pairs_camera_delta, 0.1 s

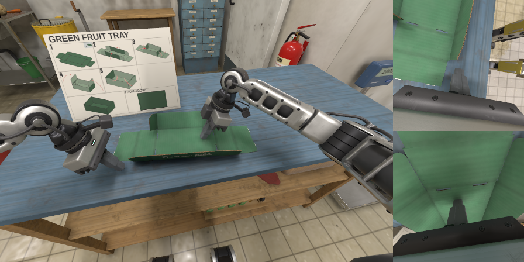R 26 14 532, -36 72 60, 21 69 -70, 0. L -222 100 438, 39 61 69, 9 72 -69, 0. Base. Head -7 47. Camera 412, 0 -69 -72

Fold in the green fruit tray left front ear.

R: position x=+0 y=+12 z=+7 rotation rx=-1.1 ry=+0.4 rz=-0.6 | L: position x=+19 y=-10 z=+13 rotation rx=+0.0 ry=+3.3 rz=-3.1 grip=+1
